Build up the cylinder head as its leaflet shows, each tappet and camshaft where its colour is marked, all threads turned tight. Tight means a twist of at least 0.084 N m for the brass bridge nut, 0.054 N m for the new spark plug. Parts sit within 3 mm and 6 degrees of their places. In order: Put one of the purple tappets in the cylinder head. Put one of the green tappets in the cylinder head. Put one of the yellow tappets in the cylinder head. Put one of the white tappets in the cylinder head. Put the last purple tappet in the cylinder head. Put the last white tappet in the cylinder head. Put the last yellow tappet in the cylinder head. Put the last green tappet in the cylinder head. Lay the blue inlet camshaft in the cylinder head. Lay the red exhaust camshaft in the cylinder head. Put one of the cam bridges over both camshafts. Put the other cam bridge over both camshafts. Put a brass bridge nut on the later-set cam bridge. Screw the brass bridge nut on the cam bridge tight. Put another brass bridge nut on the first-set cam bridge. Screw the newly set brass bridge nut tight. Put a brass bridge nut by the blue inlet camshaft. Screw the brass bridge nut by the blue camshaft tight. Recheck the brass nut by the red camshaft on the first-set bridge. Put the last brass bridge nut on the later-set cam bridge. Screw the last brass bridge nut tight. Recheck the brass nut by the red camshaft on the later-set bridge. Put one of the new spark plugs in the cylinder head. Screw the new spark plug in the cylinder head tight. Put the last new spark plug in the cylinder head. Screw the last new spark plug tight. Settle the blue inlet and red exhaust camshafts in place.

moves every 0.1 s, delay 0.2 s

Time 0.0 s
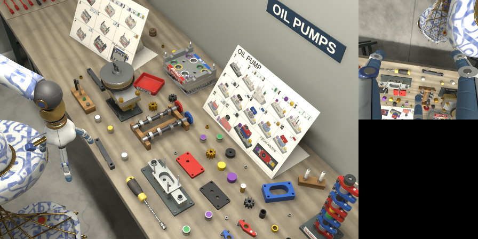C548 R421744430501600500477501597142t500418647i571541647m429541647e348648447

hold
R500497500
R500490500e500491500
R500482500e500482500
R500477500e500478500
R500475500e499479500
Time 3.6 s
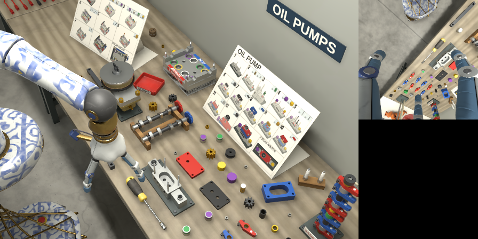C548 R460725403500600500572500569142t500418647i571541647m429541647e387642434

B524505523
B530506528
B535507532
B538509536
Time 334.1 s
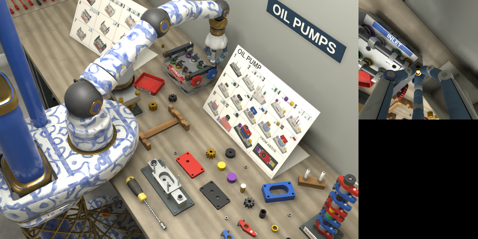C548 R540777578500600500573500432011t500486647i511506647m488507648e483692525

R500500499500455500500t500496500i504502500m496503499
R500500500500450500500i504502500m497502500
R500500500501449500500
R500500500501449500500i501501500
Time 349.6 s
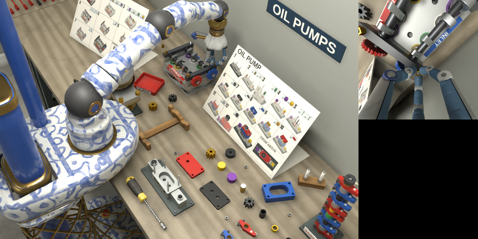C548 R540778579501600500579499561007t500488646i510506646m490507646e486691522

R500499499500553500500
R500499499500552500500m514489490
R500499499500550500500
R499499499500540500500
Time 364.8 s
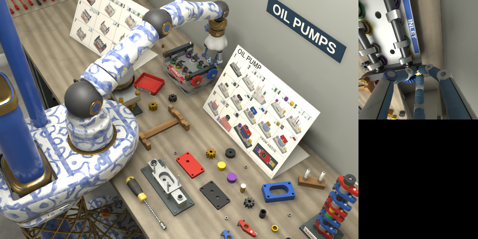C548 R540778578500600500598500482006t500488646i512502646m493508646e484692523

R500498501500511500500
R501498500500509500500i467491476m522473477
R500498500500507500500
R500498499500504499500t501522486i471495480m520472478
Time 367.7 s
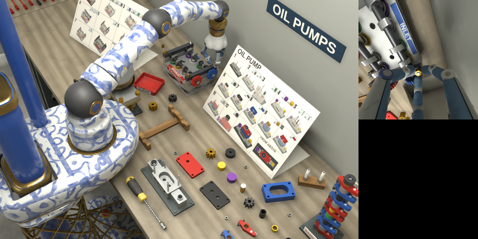C548 R540778579500600500595500470016t500483646i514508645m487508646e484692524

R500499500500486500500m498501501
R500501500500481500500
R500502500500478500500
R500501499500482500500m501500500
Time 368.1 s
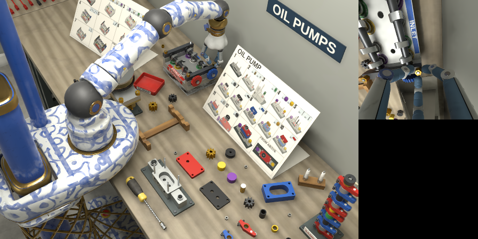C548 R540777579500600500600500492020t500482646i515509647m484510647e485691523

R500500499500490500500
R500500500500496500500
hold
hold
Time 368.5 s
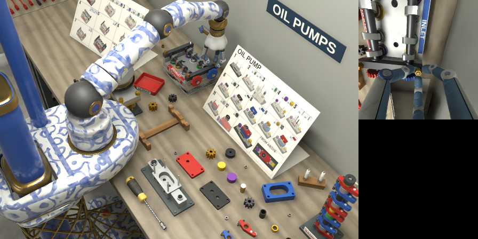C548 R540778579500600500598500518020t500482646i515509647m484510647e485691523

hold
Rt500504500i495497500m505497500
hold
R500499500500499500500t500504501m505497500
Rt500504500i495497499m505497499
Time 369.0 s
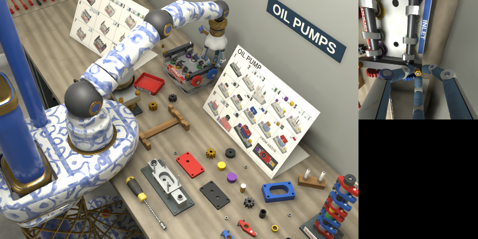C548 R540778579500600500598500518016t500483646i514508647m486509647e485692523

Rt500505500i499500499m501499499
R500500500500501500500t500502500i499499500m502498499
Rt500510495i487493493m514492492
R500500500500501500500t500518489i476486483m525485482
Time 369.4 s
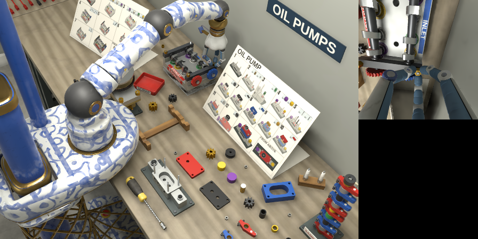C548 R540778579500600500598500519010t500487647i511506647m488507647e485692523

R500500500500502500500t500525483i469482474m532481473
R500499500500503500500t500524484i471483475m531482474
R500499500500507500500t500518489i477487483m525486482
R500499500500511500500t500516491i479488485m523487484
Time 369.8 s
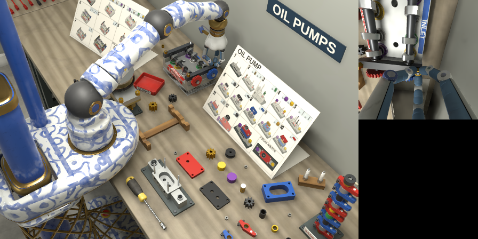C548 R540778579500600500599500516006t500489646i509505646m490506646e485692523

R500499500500514500500
R500499500500517500500m522486484
R500499500500516500500
R499499500500514500500t500519489i474489482m523483482
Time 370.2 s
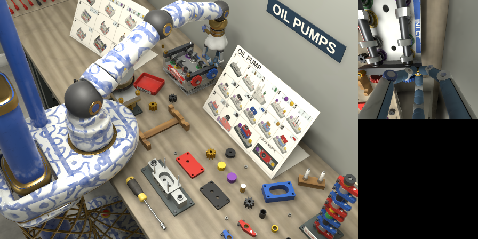C548 R540778579500600500600500498007t500488646i510504646m491507646e485692523

R500499500500513500500t500522486i471488478m525481479
R500499500500512500500t500523485i468487475m527479476
R500499500500509499500m526479476
R500499501500507499500i467488475
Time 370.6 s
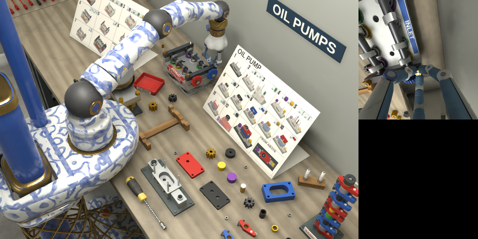C548 R540778578500600500597500477006t500488646i511503646m492508646e484692524

R500498501500504500500i467489476m525478477
hold
hold
Rt500512493i482493489m514488490
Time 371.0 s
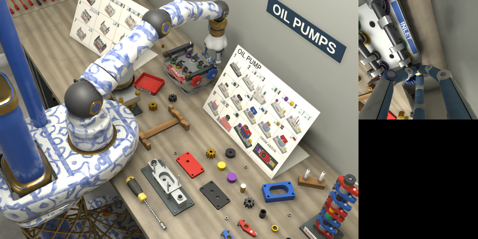C548 R540778578500600500595500469006t500489646i511503646m493508646e484692524

Rt500499500i500499500m501500500
Ri501500500m499500500
Rt500499500i501501500m499501500
R500500500t500499499i501501499m499500499
Rt500498500i502502500m499500499
Rt500494500i504504500m494501499
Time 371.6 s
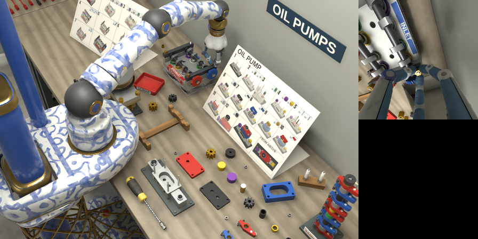C548 R540778579500600500595500469012t500486646i513504647m490510647e484692524

Ri504505500m493500499
Rt500497500m494500500
Ri501503500
hold
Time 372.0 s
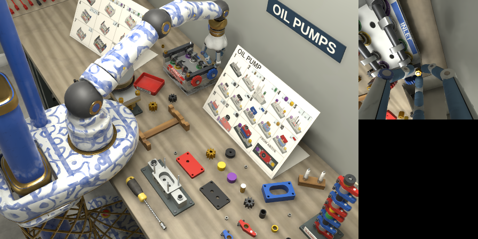C548 R540778579500600500595500469021t500481646i516507646m485510646e484692524

Rm500499500
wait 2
R500500500500490500500t500504500i496498500m504498500
R500500500500479500500
R500499500500478500500t500504500
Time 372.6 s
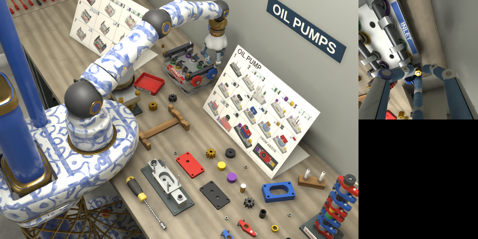C548 R540778579500600500596500471022t500481646i517509646m483510646e484692524

R500499500500483500500t500504500i496498500m504498500
R499500500500491500500t500504500i496498500m504498500
R499500500500497500500t500504500i496498500m504498500
Rt500501500i500499500m500499500
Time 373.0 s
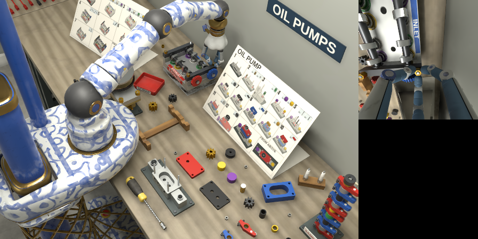C548 R540778579500600500600500499012t500486646i512507646m488507646e485692523

R500500500t500510495i487492492m513492492
R500500500500502500500t500520488i475485481m525485481
R500500500500504500500t500526481i468481471m533481471
R500499500500508500500t500525483i469482473m531482473
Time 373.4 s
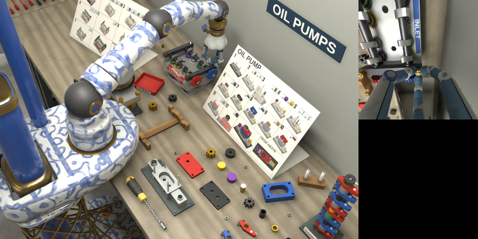C548 R540778579500600500600500500008t500488646i510506646m489507646e485692523

R500499500500512500500
R500499500501514500500
R500499500501513500500m529480474
R500499500500508500500
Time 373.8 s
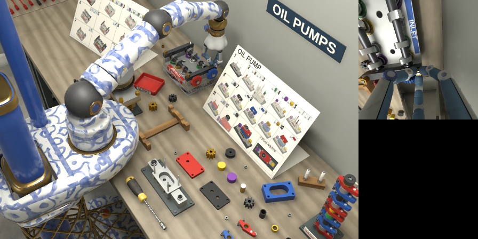C548 R540778578500600500599500485006t500489645i510505645m491507645e484692523

Ri467485473
hold
hold
R501499501500503500500i467486473m527478475
R501498501500507500500
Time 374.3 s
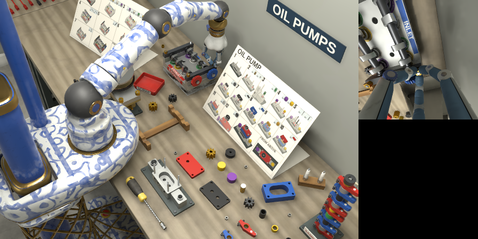C548 R540778578500600500597500476006t500489645i511504646m492508645e484691524

R500498501500507500500
R500499500500506500500i466487473m527478474
hold
hold
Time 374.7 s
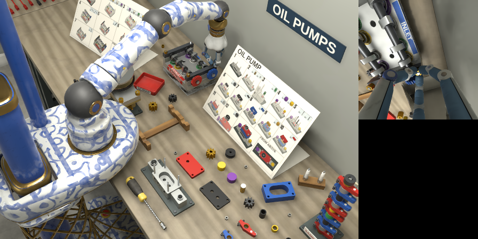C548 R540778578500600500595500469006t500489645i511504645m492508645e484692524

R501498501500504500500i466488473m526477475
R501498501500508500500
R500499500500508499500
R500499500500506499500i466488473m526476474
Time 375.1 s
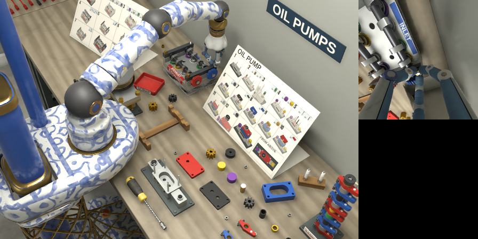C548 R540778578500600500594500465006t500489645i511504645m492508645e484692524

hold
hold
R500498501500501500500t501519488i474488481m522484482
Rt500507497i490497495m508493495
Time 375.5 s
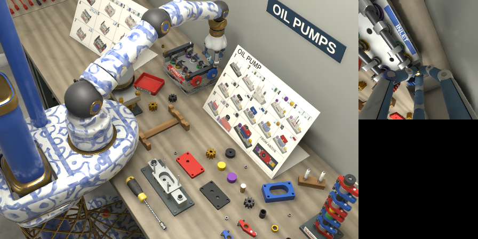C548 R540778578501600500590500457006t500489645i511504646m492508645e483692524

Rt500499500i500501500m499500500
Rt500499500i501501500m499500500
Rt500498500i501501500m499500500
Rt500498499i502501499m499500499
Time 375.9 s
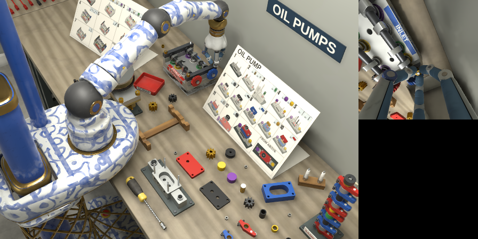C548 R540778579500600500590500456010t500487646i512505646m490509646e483692524

R500500499t500497499i503502500m498501499
Rm497501499
hold
Rt500498501i502502501m497500501
Rt500498501
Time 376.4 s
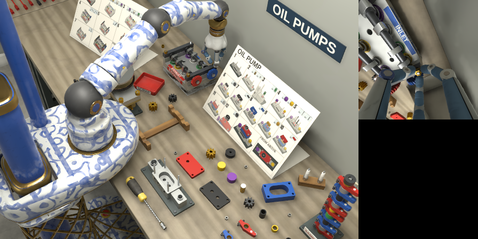C548 R540778579501600500590500456016t500484645i515506646m488510645e483692524

Rt500498501i501502500m498499501
Rt500498501i501502500
Rm499499500
hold
R500499500t500499500i501501500m498500500
R500493500t500499500
R498486499
R489481493
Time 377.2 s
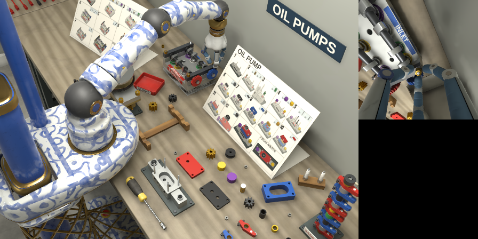C548 R540778579501600500590500456022t500481647i517509646m484509646e483692524

R478479485
R466482476
R458488471
R458494472
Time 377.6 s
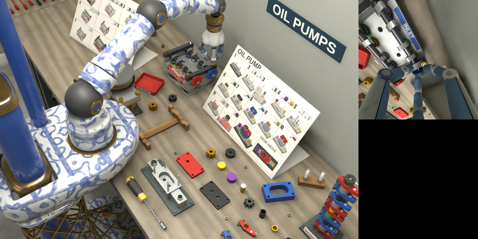C548 R535770576501600500590499456024t500480647i518510646m482510646e479680522

R463500475
R474506482
R484509489
R492509494
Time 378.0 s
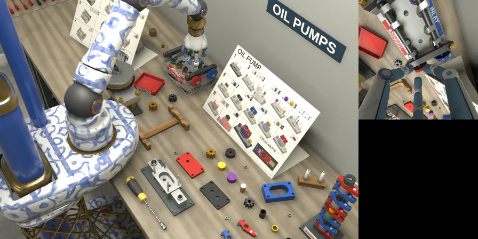C548 R518768564501600501590499456024t500480647i518510646m482510646e467661515

R497506498
hold
hold
hold
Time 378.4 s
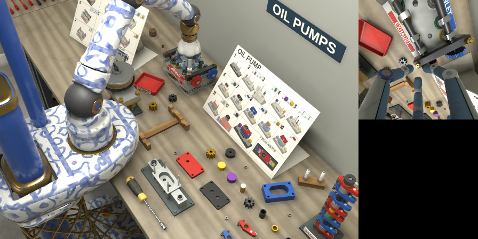C548 R513771561501600500590499456024t500480647i518510646m482510646e466659515

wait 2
R500501500500503500500t500502499i498499499m502499499
R500503500500506500500t500506498i493496497m507496497
R500504500500511500500t500502499i498499499m502499499
R500505500500515500500t500506498i493496497m507496497
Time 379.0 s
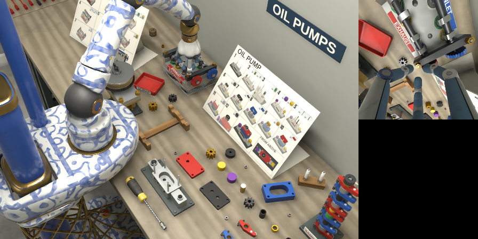C548 R513771561501600500589500455023t500480647i517510646m483510646e466659515

R500506500500517500500t500498501i502501502m498502502
R500507500500517500500t500502500i498499500m502499500
R500508501500513500500t500496502i504502503m496502503
R500508500500509500500i503502501
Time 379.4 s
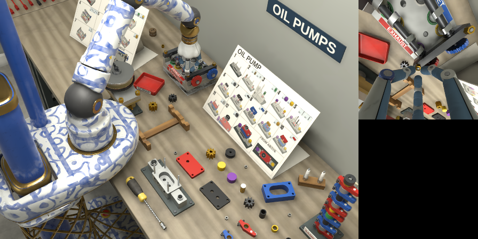C548 R513774561500600500578500437012t500485645i512507644m488507644e465661517

R500506500m497502501
R500505500t500499500
hold
hold
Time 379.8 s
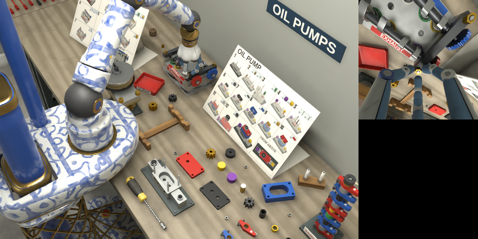C548 R513777561500600500568500426019t500482647i516509646m485509647e465663519

hold
R500500500500501500500t500505500i496498500m504498500
hold
Rm504498500
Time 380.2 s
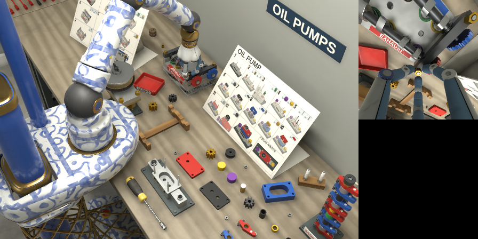C548 R513778561500600500568500426021t500482646i516509646m484509646e465663519

Rt500505500i496498500m504497500
R500500500500501500500t500505500i496498500m504497500
Rt500499500i496498500m500499500
Rt500505497i494497497m507496496
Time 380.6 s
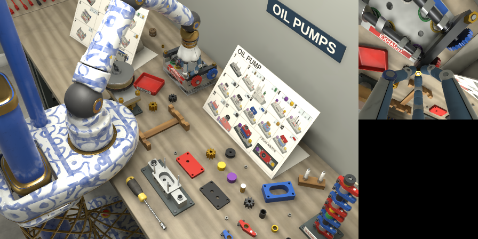C548 R513778561500600500567500426011t500487647i512507647m488507647e465663519

Rt500516491i482489487m520489487
Rt500522487i476486481m526485481
R500499500500502500500t500520488i477487483
R500499500500504500500m524486482
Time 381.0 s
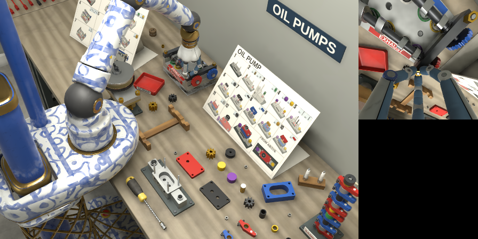C548 R513778561500600500566500425007t500489646i510506646m489506646e465663519

R500499500500504500500
R500499500500507500500t500519489
R500499500500509500500
R500499500500510500500
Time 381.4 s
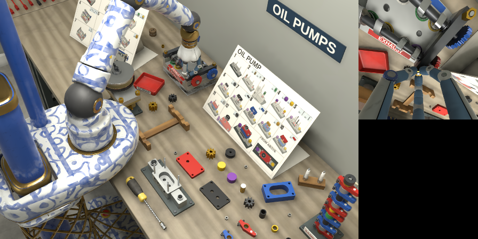C548 R513778561500600500562500422007t500489646i510505646m490507646e465664519

R500499500500510500500m522484483
R500499500500510500500
R500499500500511500500t500520488i474488481m523482481
R500499500500511500500t500523486i471487478m525480478
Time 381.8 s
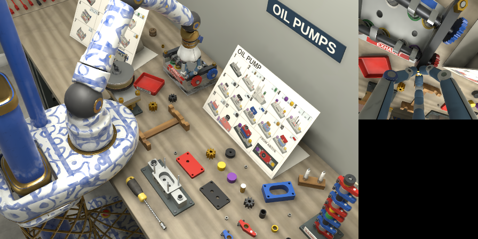C548 R513778561500600500549500413007t500489646i511504646m491508646e464664520

R500499500500510500500t500525483i468486474m528478474
R501499500500510499500t500526483i467485473m529477473
R501499500500510499500i467486473m528477473
R501499500500510500500t500526482
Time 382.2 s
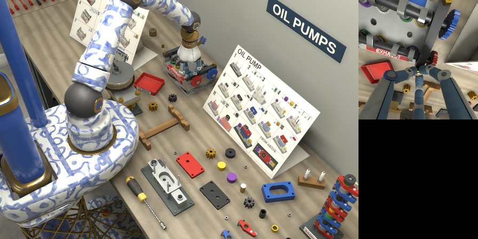C548 R513778561500600500535500406006t500489646i511504646m491508646e463664521

R501499500500510500500
R500499500500506500500
hold
R501499500t500526483i466487472m527475473
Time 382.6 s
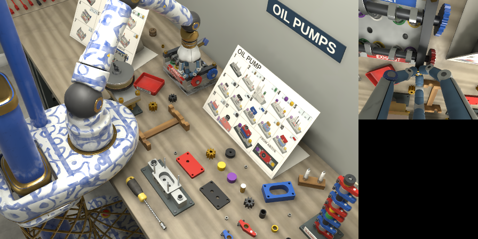C548 R513778561500600500521500402006t500489646i511504646m492508646e462665522

hold
Rt500520488i472490481m523483482
Rt500507497i490496495m508492495
Rt500499500i501500500m499500500
Rt500499500i501500500m499500500
Rt500498499i501501499m499500499
Rt500498499i501501499m499500499
Rt500496499i504503499m496501499
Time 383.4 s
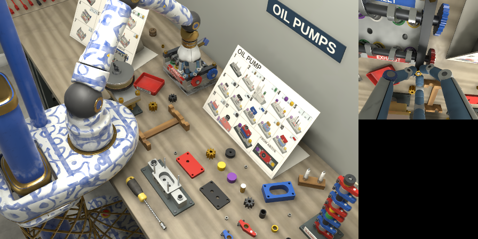C548 R513778561500600500521500402011t500487647i513504646m490510647e462665522

Rt500495500i504504501m494501500
Rt500496501i503504501m494500500
Rm497500501
Rm499499501
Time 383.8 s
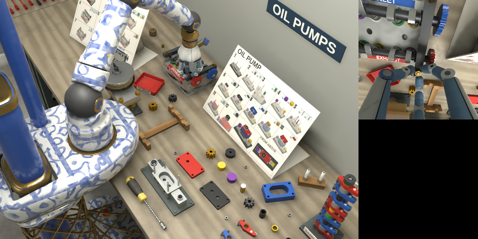C548 R513778561500600500521500402019t500482646i516507646m486510646e462665522

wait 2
R500493500t500498500i502502500m498501500
R500485499
R504475495500496500500
R509468490500490500500
